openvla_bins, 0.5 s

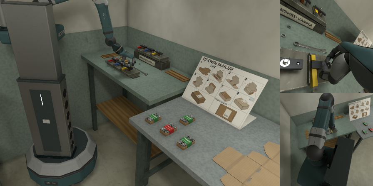R -75 -192 1587, 5 85 52, 100 -7 2, 4, tips 18 31 106, 19 56 108, 6 44 65. Base. Camera 1536, 4 -87 -50

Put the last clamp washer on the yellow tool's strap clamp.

128 129 129 128 128 128 6 128 127 129 127 130 130 128 128 128 128 128 128
